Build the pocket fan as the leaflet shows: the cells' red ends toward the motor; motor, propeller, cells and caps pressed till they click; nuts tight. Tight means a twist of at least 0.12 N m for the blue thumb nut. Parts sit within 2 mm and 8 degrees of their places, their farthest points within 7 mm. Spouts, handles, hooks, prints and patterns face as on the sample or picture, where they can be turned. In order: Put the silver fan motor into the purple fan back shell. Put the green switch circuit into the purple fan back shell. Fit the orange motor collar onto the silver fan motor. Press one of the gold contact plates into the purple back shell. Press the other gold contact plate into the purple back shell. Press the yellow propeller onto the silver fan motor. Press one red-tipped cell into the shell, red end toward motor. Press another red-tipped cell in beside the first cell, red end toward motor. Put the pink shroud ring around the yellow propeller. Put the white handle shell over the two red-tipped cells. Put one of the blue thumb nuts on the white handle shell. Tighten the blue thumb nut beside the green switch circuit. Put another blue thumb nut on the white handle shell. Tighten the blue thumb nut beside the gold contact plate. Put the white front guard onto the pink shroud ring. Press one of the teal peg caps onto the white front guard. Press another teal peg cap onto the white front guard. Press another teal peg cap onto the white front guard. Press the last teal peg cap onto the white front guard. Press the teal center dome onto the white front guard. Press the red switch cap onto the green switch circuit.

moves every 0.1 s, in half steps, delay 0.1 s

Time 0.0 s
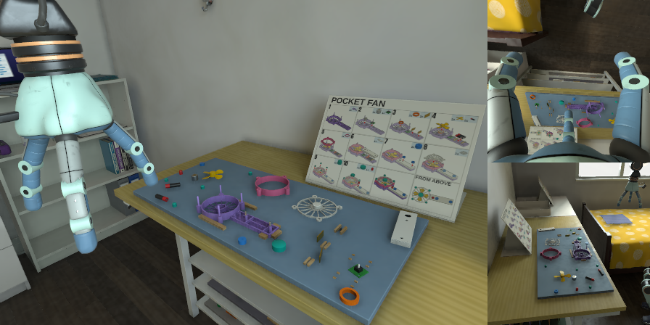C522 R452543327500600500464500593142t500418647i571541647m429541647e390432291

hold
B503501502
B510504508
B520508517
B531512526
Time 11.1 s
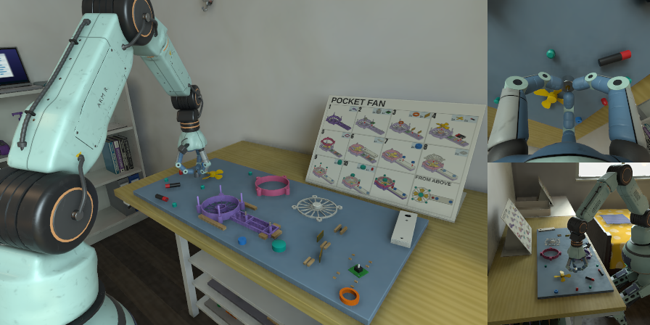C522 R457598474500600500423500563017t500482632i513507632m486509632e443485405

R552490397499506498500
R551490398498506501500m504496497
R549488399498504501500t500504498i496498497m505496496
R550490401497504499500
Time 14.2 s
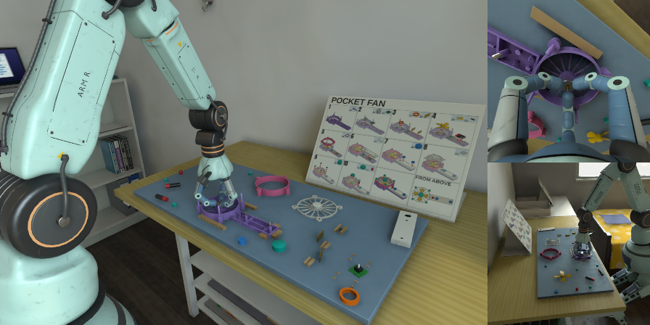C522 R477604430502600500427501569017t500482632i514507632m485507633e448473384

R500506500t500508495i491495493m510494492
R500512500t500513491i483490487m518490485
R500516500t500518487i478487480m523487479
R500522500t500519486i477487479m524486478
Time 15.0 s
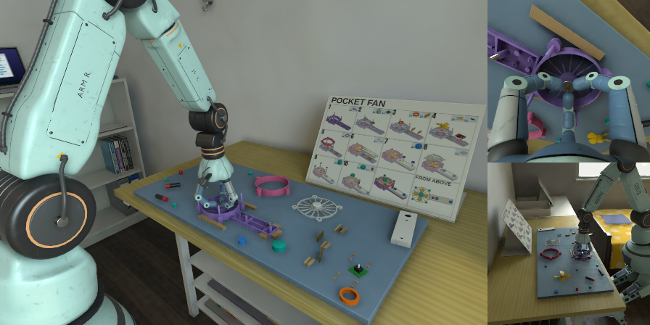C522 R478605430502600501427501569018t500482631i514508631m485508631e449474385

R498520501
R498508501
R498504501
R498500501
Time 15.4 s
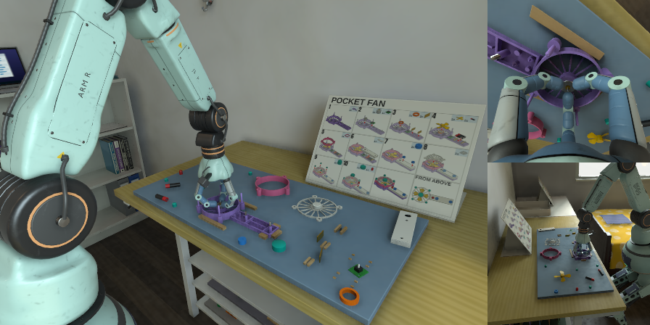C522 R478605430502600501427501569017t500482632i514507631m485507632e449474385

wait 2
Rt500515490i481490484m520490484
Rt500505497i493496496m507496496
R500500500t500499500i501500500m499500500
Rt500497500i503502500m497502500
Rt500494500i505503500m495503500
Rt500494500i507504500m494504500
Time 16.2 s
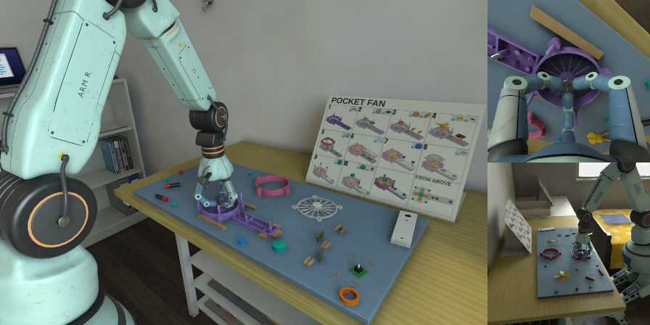C522 R477604430502600500427501569020t500481632i515508632m484508632e448474385

Ri505504500
Rt500499500m498502500
hold
hold
hold
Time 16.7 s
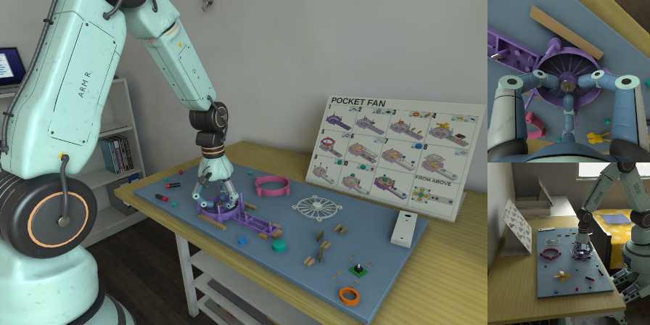C522 R477604430502600500427501569032t500476633i521512632m479511632e448474385

hold
R504476495t500505500i496498500m504498500
R514454488500502500500
R541452463500504500500i496498500
R569466439500506500500t500503498i496498498m504498498
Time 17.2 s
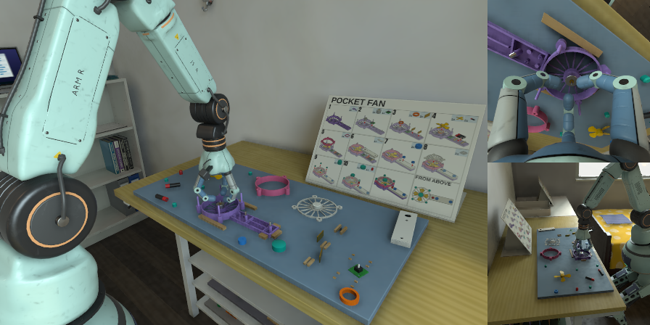C522 R479599429502600500428501569026t500479633i519511632m482510632e447472381

R588484423500508500500t500499500i499500500m501500500
R592500419498510501500t500503498i495497497m506497497
R594508418498512501500t500498501i501500501m499500501
R594510415499514498500t500500501i501500501
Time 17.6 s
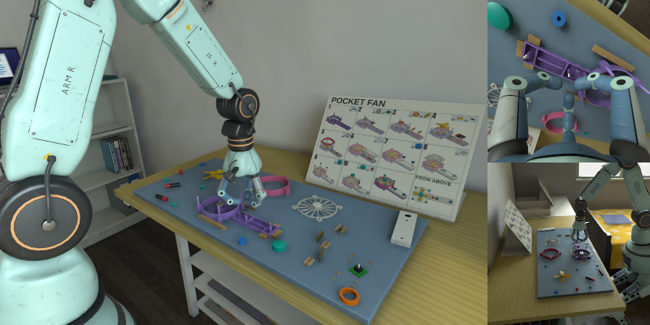C522 R495595413501600501432500573020t500481632i516509631m485509631e449470375

R593510416499514498500m497502502
R593510416497512499500
R592510419497512499500
R594510418499512498500
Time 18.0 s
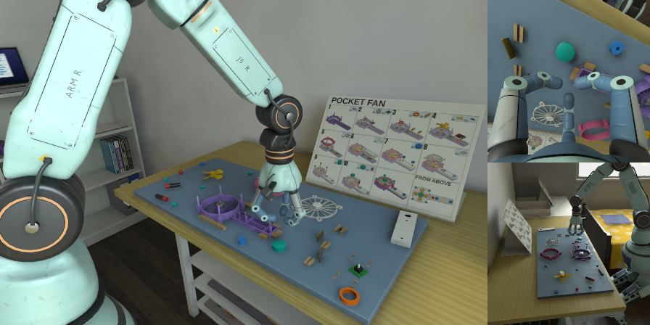C522 R518597393500600500440500580022t500481633i516509632m484510633e459473372

R593510416500512500500
R591510417500512500500
R586510424497508499500
R576510432497506499500
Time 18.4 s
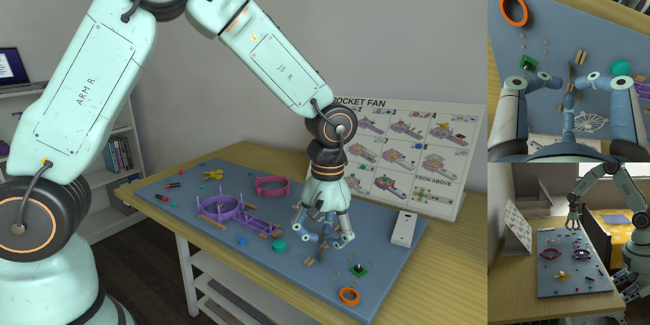C522 R538599374500600501447499585022t500481633i516509632m484510633e471479368

R555510451499504498500
R535510469499504498500
R517512486499502498500
R506512494
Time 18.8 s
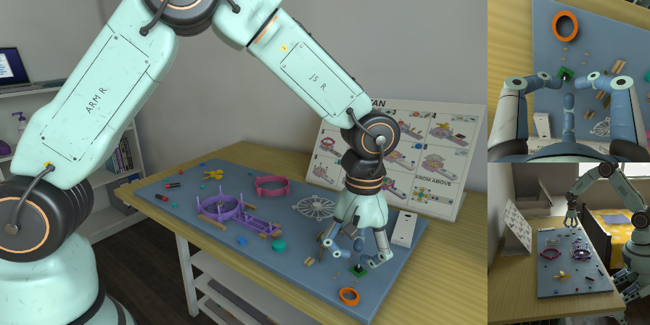C522 R549601365500600500450500587022t500481633i516509632m484510633e480485364

R502508499
hold
hold
hold
hold
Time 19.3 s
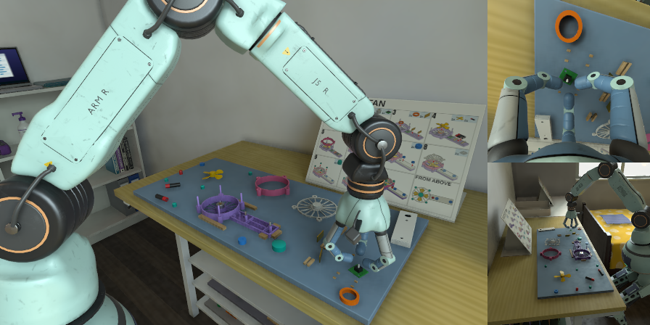C522 R549602364500600500450500586022t500481633i516509632m484510633e482486363

R499510498
R501520497500498500500
R501520497
R500512500
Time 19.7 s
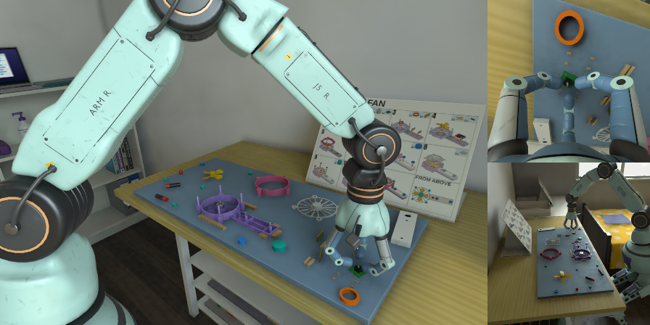C522 R549605364500600500449500586022t500481633i516509632m484510633e483487363

R500508500
R500508500
hold
hold
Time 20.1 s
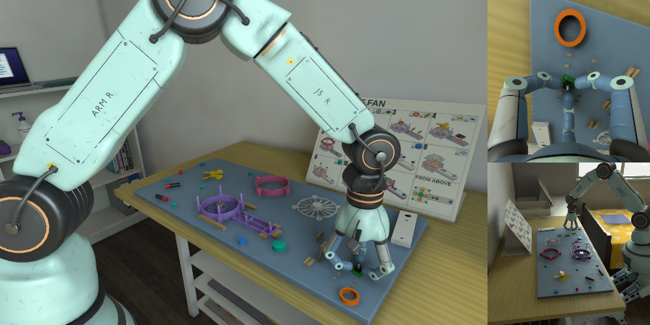C522 R549607364500600500449500586022t500481633i516509632m484510633e484488363

hold
Rt500506500i496498501m504497500
hold
Rt500505500i496498500m504497500
Rt500504500i495497500m505497500
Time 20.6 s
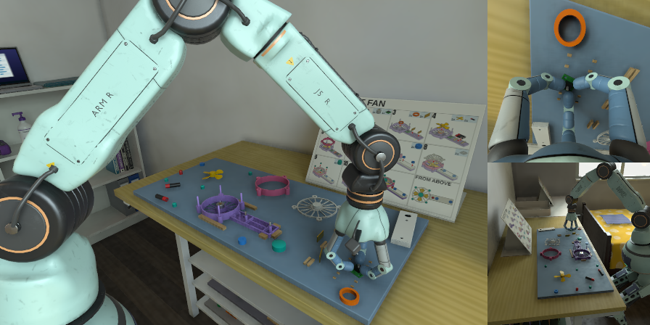C522 R549607364500600500449500586014t500486633i513508633m487507633e484488363

Rt500504500i495497500m505498500
Rt500504500i498499500m502499500
Rt500501499i497499498m503499498
Rt500502497i494497495m506497495
hold
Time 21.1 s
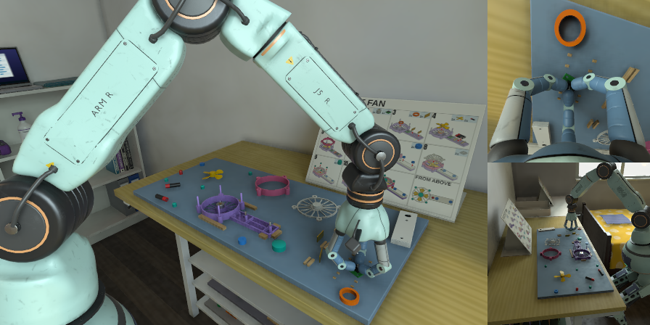C522 R549607364500600500449500586009t500489633i511506634m489506634e484488363

hold
Rt500503498
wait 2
R496478505500504500500
R486456512500508500500
R459454537500520500500
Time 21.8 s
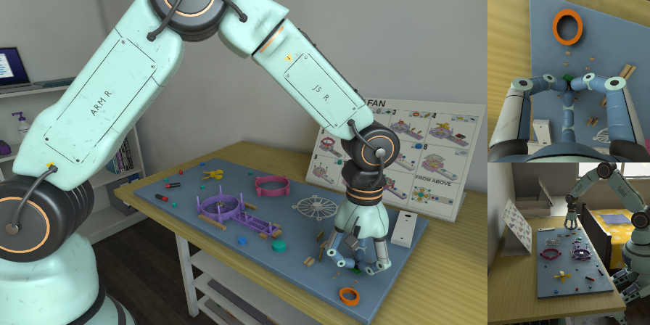C522 R548604365500600500451500587009t500488632i512506633m489506633e483487364

R431468561500536500500
R417480577500548500500
R412488579501556502500
R411492582501560502500
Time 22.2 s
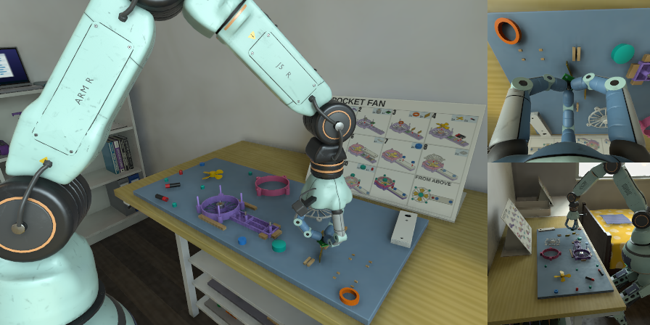C522 R533598378501600500478500597009t500488632i512506633m489506633e471478368

R409492583501564502500
R409492583501566502500
R410494580501566502500
R410494580501562502500i493498495
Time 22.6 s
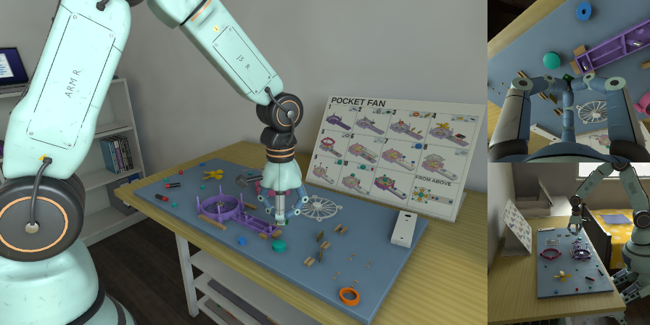C522 R514596396501600499526500597009t500488632i512506633m489506633e458473372

R410494580502558503500
R418502574504548503500
R432512563503536501500
R455522542501524502500
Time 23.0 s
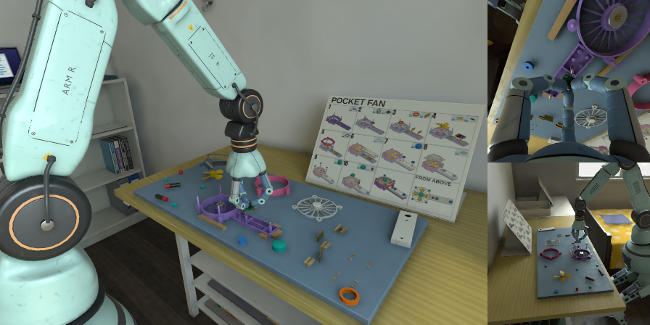C522 R496596413501600500561500579009t500488632i511506633m489506633e450470375

R477528520501514502500
R494524506
R499518503
hold
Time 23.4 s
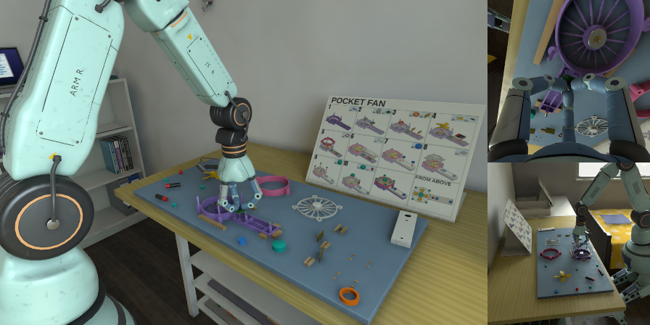C522 R491600417501600500568500573009t500488632i511506633m489506633e451472378

hold
hold
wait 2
R500504500
R500506500498500501500
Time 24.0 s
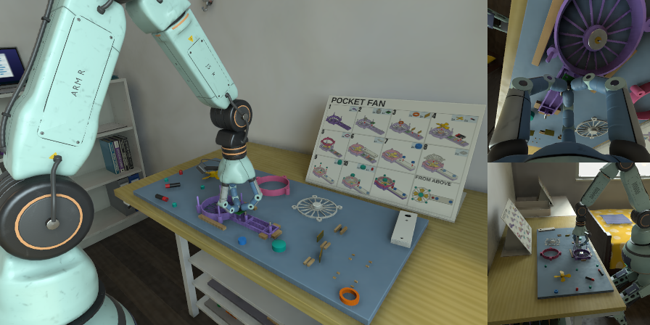C522 R491602417500600500568500573009t500488632i511506633m489506633e451472379

R500506500
R500506500
R500506500
R500504500
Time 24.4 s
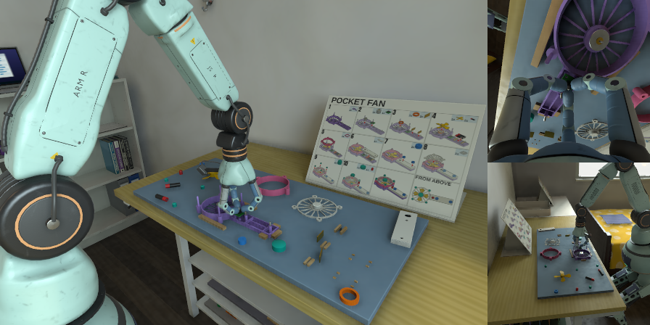C522 R491603417500600499568500573009t500488632i511506633m489506633e452473380

R500504500
R500506500m507497495
hold
R500504500
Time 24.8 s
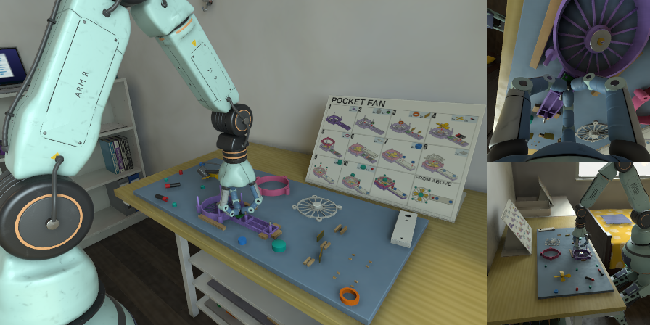C522 R491604417500600500568500573009t500488632i511506633m489506633e453473380

hold
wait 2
Rt500501500i496499498m504499498
Rt500501500i499500500m501500500
Rt500498500i502501500m498501500
